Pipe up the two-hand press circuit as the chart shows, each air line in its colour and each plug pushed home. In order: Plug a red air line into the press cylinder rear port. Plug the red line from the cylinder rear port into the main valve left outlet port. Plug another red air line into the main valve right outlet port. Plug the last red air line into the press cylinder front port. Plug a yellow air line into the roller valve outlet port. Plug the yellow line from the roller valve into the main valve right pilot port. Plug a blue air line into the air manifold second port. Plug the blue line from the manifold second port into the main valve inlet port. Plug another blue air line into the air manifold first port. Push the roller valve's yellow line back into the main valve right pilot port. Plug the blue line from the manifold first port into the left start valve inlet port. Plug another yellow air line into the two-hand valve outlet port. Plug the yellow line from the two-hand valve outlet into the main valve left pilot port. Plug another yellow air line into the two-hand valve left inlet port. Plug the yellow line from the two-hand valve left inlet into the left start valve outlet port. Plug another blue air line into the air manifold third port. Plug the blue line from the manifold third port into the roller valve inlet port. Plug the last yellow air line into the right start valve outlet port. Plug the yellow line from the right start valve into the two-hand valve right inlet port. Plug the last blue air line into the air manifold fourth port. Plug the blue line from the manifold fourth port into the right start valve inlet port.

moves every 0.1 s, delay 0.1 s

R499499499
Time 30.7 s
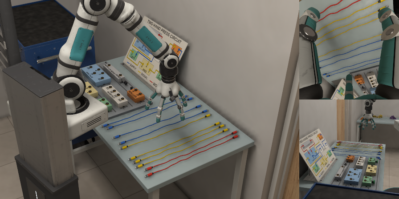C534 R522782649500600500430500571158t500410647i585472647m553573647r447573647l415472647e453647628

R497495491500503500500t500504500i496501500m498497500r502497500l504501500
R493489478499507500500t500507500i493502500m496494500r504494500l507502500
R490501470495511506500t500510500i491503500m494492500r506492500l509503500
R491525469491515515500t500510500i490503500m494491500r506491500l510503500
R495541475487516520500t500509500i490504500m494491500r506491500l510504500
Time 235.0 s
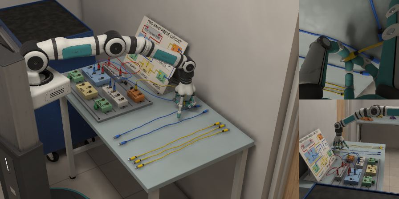C534 R549833727500600500600500502010t500487632i600468640m507511632r492511632l399467640e460727699

R505499476500483500500
R505499477500483500500
R505499477500483500500
R505499477499483500500
R505499476499483500500
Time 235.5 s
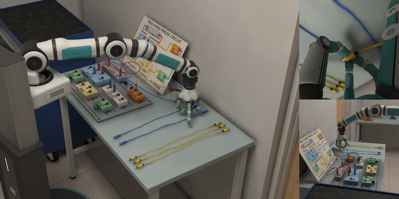C534 R552833714500600499594500535010t500487632i600468640m507511632r492511632l399467640e462728693

R505499477500483500500
R505498477500483499500
R505498477500483499500
R505498477500483500500
R505499477500483500500
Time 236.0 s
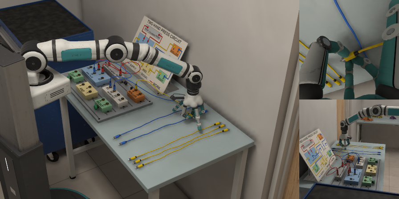C534 R556833701500600500577500563010t500487632i600468640m507511632r492511632l399467640e464729686

R505498477500483500500
R504500479500484500500
R502509487500490500500
R500516496
R498516501
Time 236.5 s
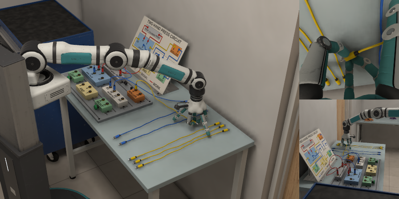C534 R558837693500600500561500579010t500487632i600468640m507511632r492511632l399467640e464737682

R499509501
R498504500
hold
hold
hold
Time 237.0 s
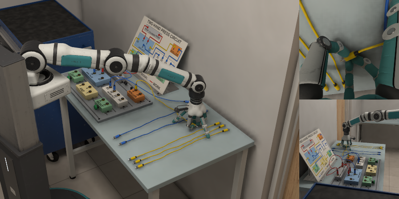C534 R558839693500600500561500579010t500487632i601467639m507511632r492511632l399467639e463741682

Rt500503497i499500500m499497498r502497498
Rt500497499i501499499m502502500r499501499
Rt500491501i506498495m506507501r495507501l493498495
Rt500489501m507509501r493508501l487496489
Rt500491501i506498495r494508501l488496490
Ri507498494l491497491
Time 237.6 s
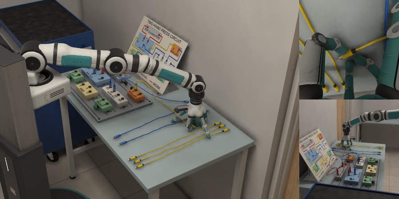C534 R558840693500600500561500579029t500477633i607465634m513518632r487518633l390464632e463741682

Ri507498493r499502500l497499497
R499498500i507498494
Ri503499498
hold
Ri498501502
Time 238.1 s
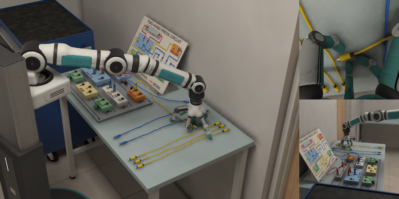C534 R558840693500600500562500579033t500475633i615463627m514520633r486520633l387463629e463741682

hold
hold
Ri502499498
R498493500
R498484500
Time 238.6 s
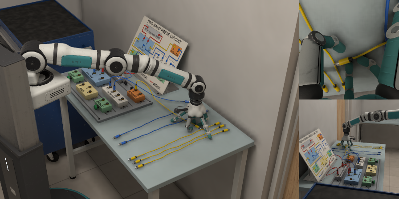C534 R558839693500600500562500579033t500475633i611464631m514520633r486520633l387463629e464739682

R499477500
R498476500
R498476500
R499476500
R499476500
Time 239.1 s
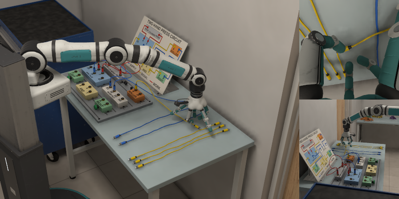C534 R558827693500600500562500579033t500475633i613463629m514520633r486520633l387463629e464726682

R498476500
R498481500
R498490500
hold
hold
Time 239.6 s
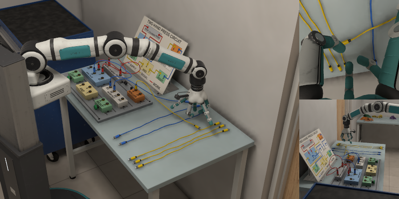C534 R558820693500600500562500579033t500475633i613463629m514520633r486520633l387463629e464720682

hold
Rt500498502i499500501m501502502r498502502l502501501
Rt500484511i492502506m509513511r490513511l508503507
Rt500461517i483506513m524532517r476532517l517506513
Rt500444512i477508515m531542513r469542513l523507515
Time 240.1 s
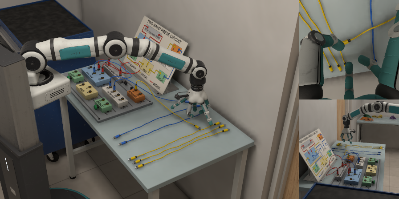C534 R558820693500600500562500579062t500460644i606465635m522531643r477531643l393466634e464720682

Rt500454504i480507511m528538504r472539504l521507512
Rt500469497m519527497r481527497
Rt500487497i494502503m510514497r490514497
hold
hold
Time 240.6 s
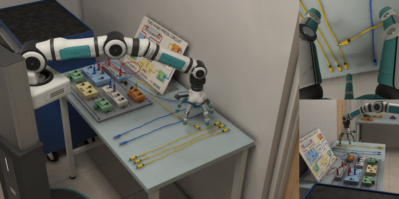C534 R558820693500600500562500579158t500411647i587472646m553573647r447573647l414472646e464720682

hold
hold
hold
hold
hold
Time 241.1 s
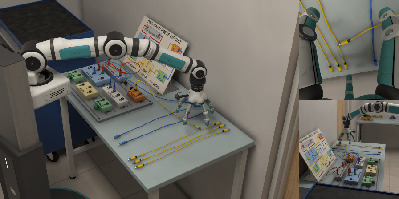C534 R558820693500600500562500579158t500410646i586472647m553573647r447573647l414472646e464720682

hold
hold
hold
hold
hold
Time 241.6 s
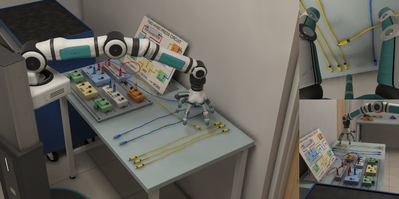C534 R558820693500600500562500579158t500410646i586472647m553573647r447573647l414472646e464720682

hold
hold
hold
hold
hold
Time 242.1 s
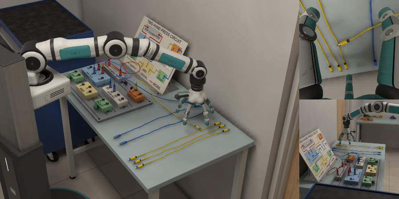C534 R558820693500600500562500579158t500410646i586472647m553573647r447573647l414472646e464720682

hold
hold
hold
hold
hold
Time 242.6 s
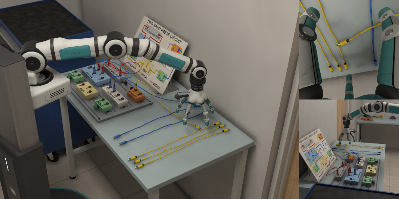C534 R558820693500600500562500579158t500410646i586472647m553573647r447573647l414472646e464720682

hold
hold
hold
hold
hold
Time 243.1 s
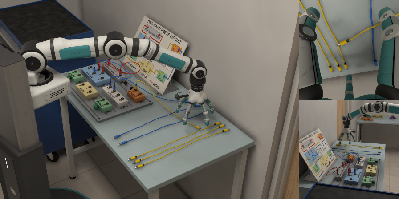C534 R558820693500600500562500579158t500410646i586472647m553573647r447573647l414472646e464720682

hold
hold
hold
hold
hold
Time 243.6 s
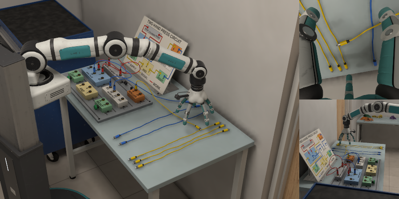C534 R558820693500600500562500579158t500410646i586472647m553573647r447573647l414472646e464720682

hold
hold
hold
hold
hold
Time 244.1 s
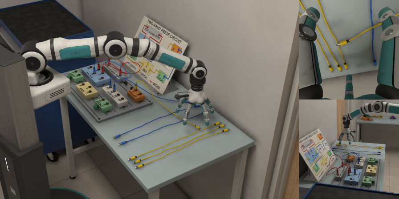C534 R558820693500600500562500579158t500410646i586472647m553573647r447573647l414472646e464720682

hold
hold
hold
hold
hold
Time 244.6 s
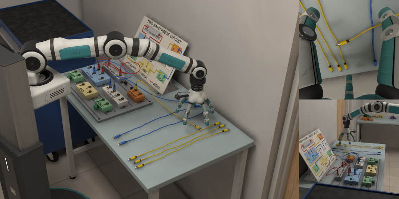C534 R558820693500600500562500579158t500410646i586472647m553573647r447573647l414472646e464720682

hold
hold
hold
hold
hold
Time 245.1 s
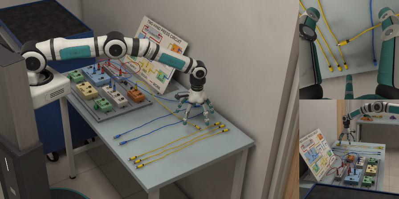C534 R558820693500600500562500579158t500410646i586472647m553573647r447573647l414472646e464720682

hold
hold
hold
hold
hold
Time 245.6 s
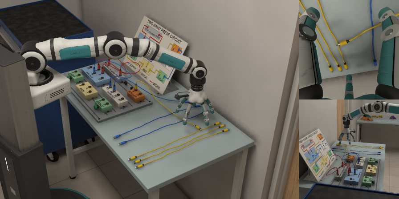C534 R558820693500600500562500579158t500410646i586472647m553573647r447573647l414472646e464720682

hold
hold
hold
hold
hold
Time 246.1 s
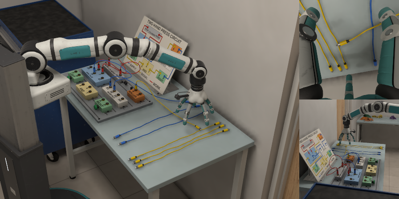C534 R558820693500600500562500579158t500410646i586472647m553573647r447573647l414472646e464720682

hold
hold
hold
hold
hold
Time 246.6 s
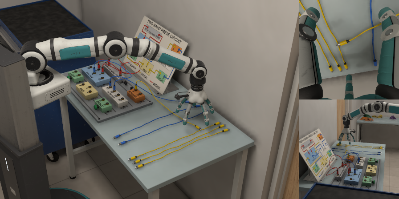C534 R558820693500600500562500579158t500410646i586472647m553573647r447573647l414472646e464720682

hold
hold
hold
hold
hold
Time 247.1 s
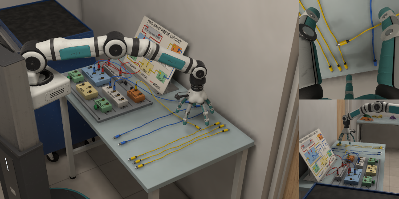C534 R558820693500600500562500579158t500410646i586472647m553573647r447573647l414472646e464720682

hold
hold
hold
hold
R496501506497491500500t500503500i497501500m498498500r502498500l504501500
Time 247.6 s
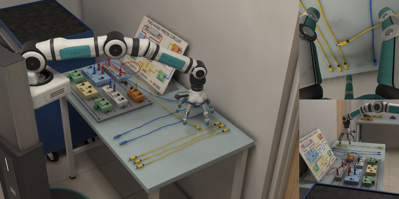C534 R558820693500600500562500579158t500410646i586472647m553573647r447573647l414472646e464720682

R494504512493480500500t500507500i494502500m496495500r504495500l507502500
R495504511490473500500t500510500i491503500m495492500r506492500l510503500
R496501505488469500500t500511500i490503500m494491500r506491500l510503500
R497500502487467501500t500509500i490503500m494491500r506491500l510503500
R498499503487466503500t500507500i490503500m494491500r506491500l510503500
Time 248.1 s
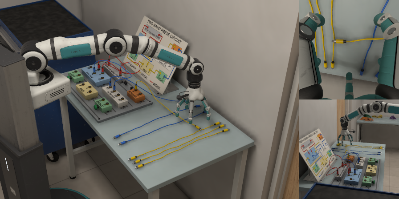C534 R557822697504598482515517597138t500423647i574476647m545562647r455562647l427476647e462720689

R497500503486467504500t500505500i490503500m494491500r506491500l511503500
R497500503486468504500t500505500i490503500m494491500r506491500l511504500
R498499502486468505500t500506500i490503500m493492500r507491500l511504500
R498499502486468506500t500507500i490503500m493491500r507491500l511504500
R497500502485469508500t500508500i490504500m493491500r507491500l512504500
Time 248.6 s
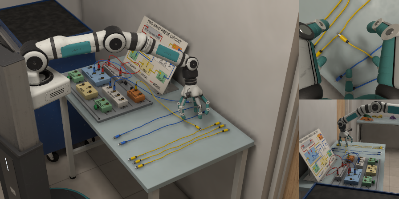C534 R557822697511592463459538583114t500431647i561480647m537551647r463551647l441481646e461719695

R497500503485469509500t500509500i490504500m493491500r507491500l512504500
R497501502485470509500t500509500i489504500m493491500r507491500l511504500
R498500502485470509500t500509500i489503500m493491500r507490500l511503500
R497500502484470511500t500509500i488503500m493490500r507490500l511503500
R497500503483471511500t500509500i488504500m493490500r507490500l511503500
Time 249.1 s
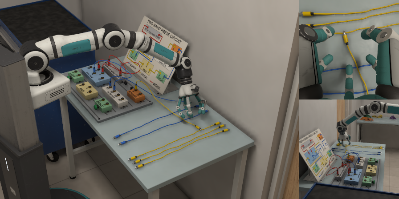C534 R556822698523581447413542525080t500446647i544485647m526537647r474536647l459486647e459719702

R497501502483472512500t500510500i488504500m493490500r507490500l511504500
R497501503484473512500t500511500i488504500m493490500r507490500l511504500
R495503507487478510500t500512500i488504500m493490500r507490500l511504500
R494504510491484507500t500512500i488504499m493490499r507490499l511503500
R496503507495491503500t500511500i494502499m496495499r504495499l505502500
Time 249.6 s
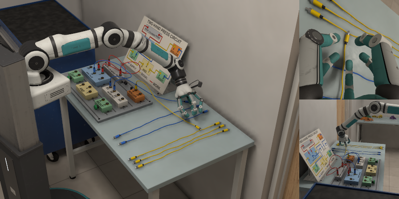C534 R555824702534572439406523474046t500462647i527491647m516523647r484522647l474492647e457719707

Rt500511500i494502500m497495500r503496500l505501500
Rt500511500i497501500
Rt500504498i493502497m496494497r504494497l507502497
Rt500513493i480507489m488483489r512483489l519507489
R499499500t500502500i499500500m500501500r500500499l499500500
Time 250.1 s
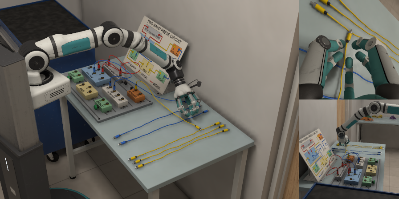C534 R555824702536571439407522471023t500476645i517494644m510514644r490514644l484494644e457719707

R501502496500501500500t500503499i498501499m498498499r502498499l502501499
R505508489500503501500t500506498i493503496m495493496r505494496l508503496
R507512483500505501500t500497502i506498503m504505503r496505503l494498503
R508513482500505500500t500497502i504499502m502503502r497503502l496499502
R507512485500504499500t500495504i510497505m506509505r494509505l489497505
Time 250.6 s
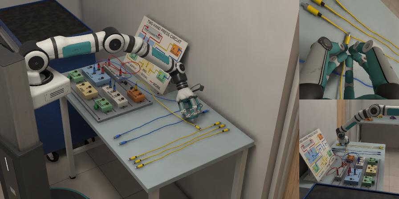C534 R558829696531571437405521477020t500478645i516495644m510513644r490513644l484495644e459728704

R505512488
R502511492
R501508496r499501501
R500504498
hold
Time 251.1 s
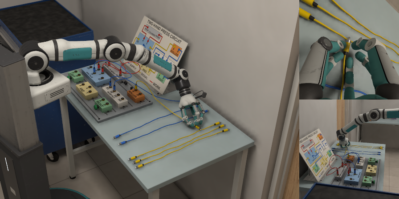C534 R560834693530571436405522479028t500477647i521493646m513518647r489517646l481493645e459736703

Rr497501501
Rl497500502
Rr496502501l496500502
R498502499t500505500i497501500m498497500r499498501l500501502
Rt500508500i494502500m496494500r502495501l504502501
R498503500t500511500i490503500m494491500r504492501l507503501
R498503500t500506500i495502500m497495500r501496501l504502501
R497502501t500506499i495502499m496495499r501496500l504502500
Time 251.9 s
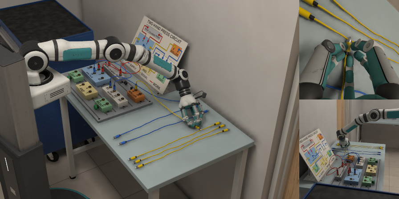C534 R559835693531571437405522479013t500486647i515495647m509513647r493512646l487494646e459736703

R497502501t500504498i496501498m497496498r501497499l502502499
R498502501t500507496i491503495m494492495r503493496l507504496
R498502501r503493496
R498502501t500506497
Ri494502497
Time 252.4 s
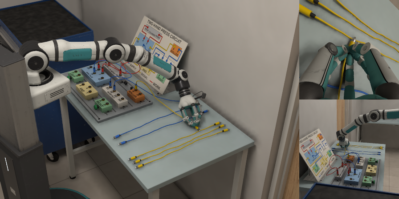C534 R559836694531571436405522479006t500489646i510497645m507509646r495509645l490495645e459737703

Rt500500501i501500501m499500500r497501501l497501501
Rt500501499i500501500m498499499r499499500l500502500
R497498500t500505497i494502497m495494496r502494497l505504497
R497493500l506504497
R498481500t500506497
R499466500m495494496
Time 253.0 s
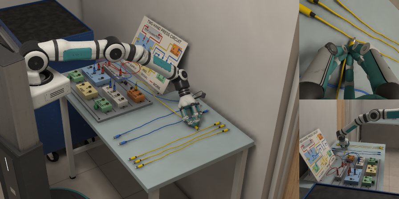C534 R559834694530571436405522479006t500489646i510496646m507509646r494510646l489495646e459732703

R499466500
R499483500
R499496499
Rt500499500i501500501m500501500r499500501l500501500
Rt500505498i494502497m495494496r503494497l507503496
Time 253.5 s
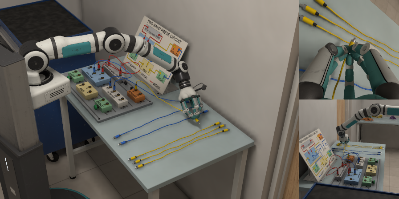C534 R559824694531571436405522479006t500489646i510497646m506509646r494510646l490496646e459724703

Rt500505497m495494496r503494496
hold
Rt500505497
hold
R494496504
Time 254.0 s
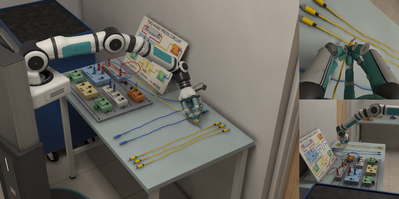C534 R559824694530571436405522479006t500489646i510497646m506508646r494510646l489496646e459724703

R481487513499499500500
R469478523500500498500
R461472529502502494500
R457470532504504489500
R454468533507506485500
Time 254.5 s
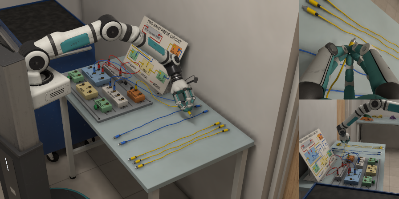C534 R545814705535570437406529480006t500489646i510497646m506508646r494510646l489496646e451702710

R452468534509506483500
R452468534512507482500
R452468534515507481500
R452467533518507480500
R452469533521507481500
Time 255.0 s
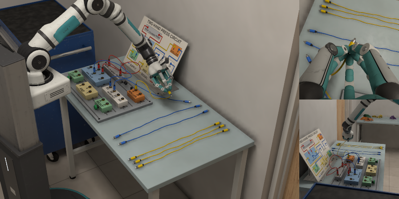C534 R520797724552567448421562501006t500489646i510497646m506508646r494510646l489496646e431675716

R452473534523506482500
R450479536525506484500
R449486537527506487500
R448492537528506489500
R448497537529505492500
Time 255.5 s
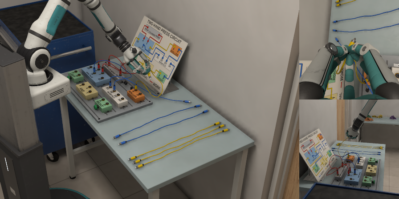C534 R492785745569567473445573541006t500489646i510497646m506508646r494510646l489496646e409660715

R448499537530505495500
R448499537530506498500r503494497
R448500538530505501500
R448500538530505503500
R449500537529505505500
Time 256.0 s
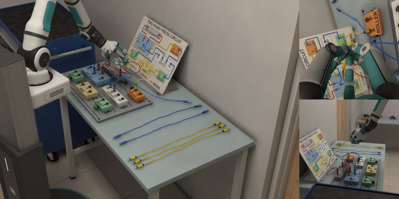C534 R463785767572569504456541580005t500489646i510497646m506508646r494510646l489496646e394655715

R449500537527505508500
R450505537525505510500
R456520534521506511500
R465535527516507512500
R478543518511509512500
